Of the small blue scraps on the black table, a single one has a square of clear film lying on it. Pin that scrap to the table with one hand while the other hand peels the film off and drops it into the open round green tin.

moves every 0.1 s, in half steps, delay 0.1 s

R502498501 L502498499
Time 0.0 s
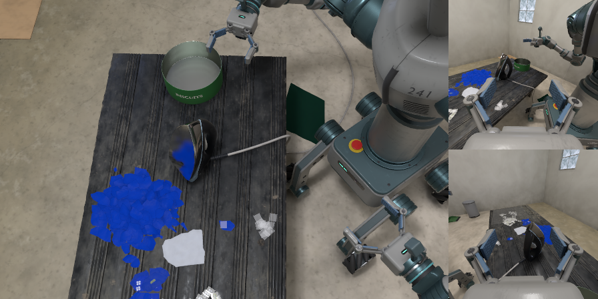C563 R489745442463506407407500537096e585767507 L562742331441507580580491560096e652779323

E510501
R502496499 E535504
E568508
E598511
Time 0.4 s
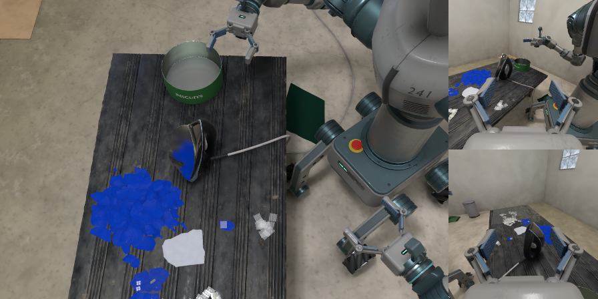C563 R489745442463506407407500537096e585767507 L562742331441507580580491560096e652779323

E613513
E610513
L502496502 E588510
E555506
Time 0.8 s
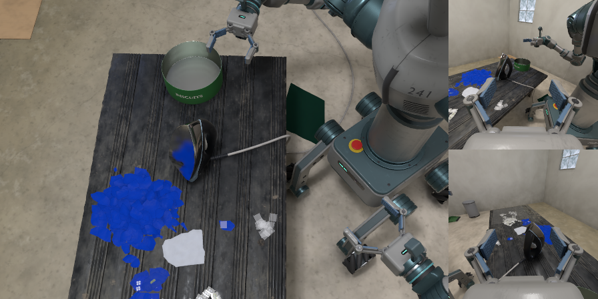C563 R489745442463506407407500537096e585767507 L562742331441507580580491560096e652779323

hold
hold
hold
hold
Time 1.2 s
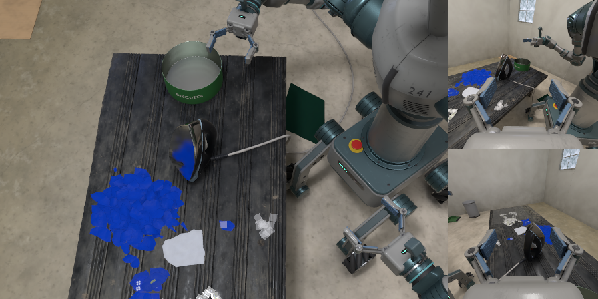C563 R489745442463506407407500537096e585767507 L562742331441507580580491560096e652779323

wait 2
B501501499
B506506491
B516514478
B527524465
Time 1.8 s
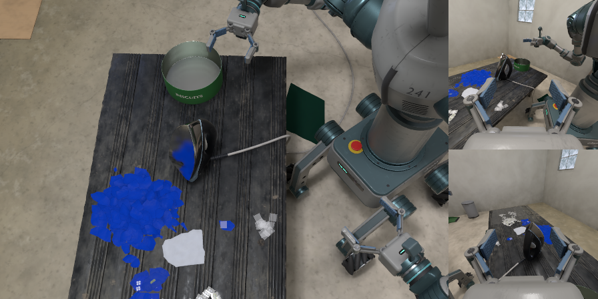C563 R489745443460506409408500540096e586767504 L558741330443507582581491557096e649779318

B536532453
B542537444
B546539439
B546539438
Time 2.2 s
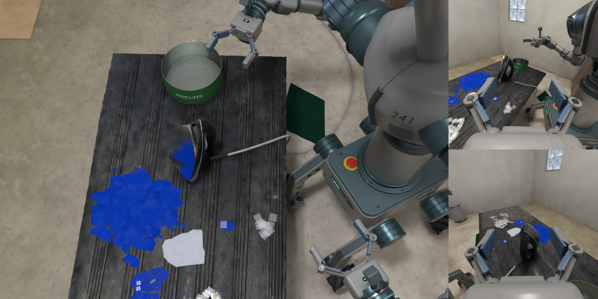C563 R488745439448506415415500552096e592767492 L542742319455506589588491546096e633779299

L500498502 B544537441
B539532449
B531526459
B521518471
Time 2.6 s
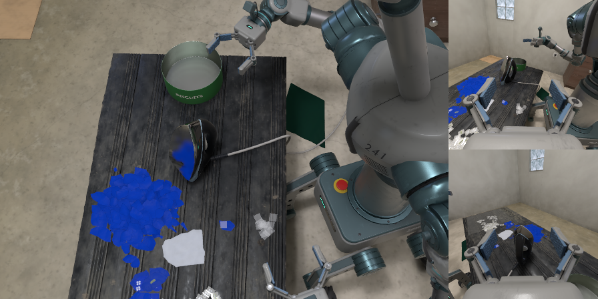C563 R486745437435507425424500565096e598767471 L519742309470506595595491530096e605779274

B510509485
hold
hold
hold
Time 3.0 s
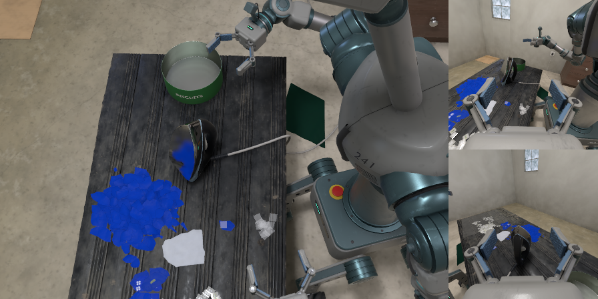C563 R486745438432506427427500568096e599767464 L514742309474507596596491527096e595779268

R500498500
hold
hold
hold
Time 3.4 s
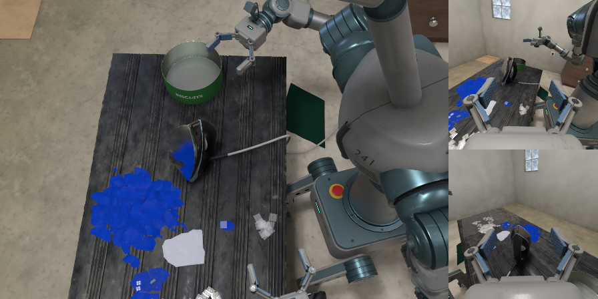C563 R486745438432506427427500568096e599767465 L514742309474507596596491527096e595779268

hold
hold
R509520488504496498460 L498514508496500500460
R515544475510492496460 L493532516492502500460
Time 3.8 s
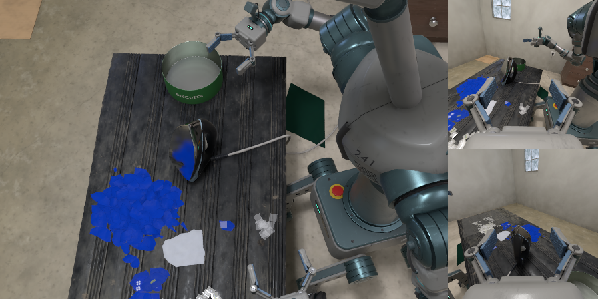C563 R486746438432507427427500568096e599767465 L514742309474507596596491527096e596779268

R520564463514490495460 L489550524490502500460
R522576455518488493460 L487560527488502499460
R524582449520488493460 L485564529486502497460e495508516
R522580445522486493474 L485564529486502497460
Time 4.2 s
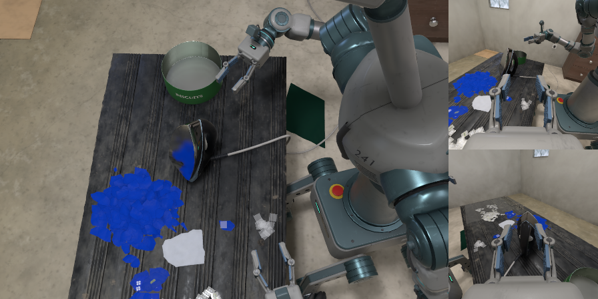C563 R491763427439519423421495561031e603766462 L511756315476516596596492526035e596780271

R523578441522484491500 L485564529486502499465
R521574437525484489500 L485564527486502499500
R519570433525484489500e482508509 L485564527486502499500
R515566431524482491500e470516507 L485564529486502497500
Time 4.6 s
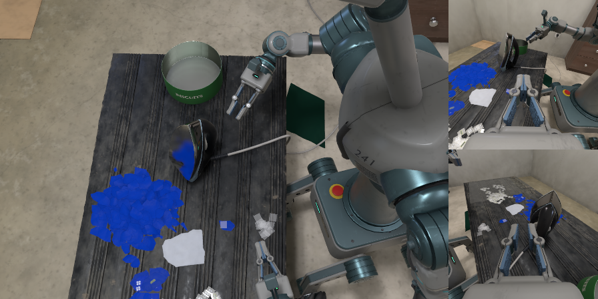C563 R495781414450537422414491550017e602766462 L507771322478525594597494524000e595782273

R511562426527480489500e458524508 L485564529486502497500
R509558424529480489500 L485564529486500499500
R505550424529482489500 L487564527488500499500
R501544424529482489500 L487564527488502499500
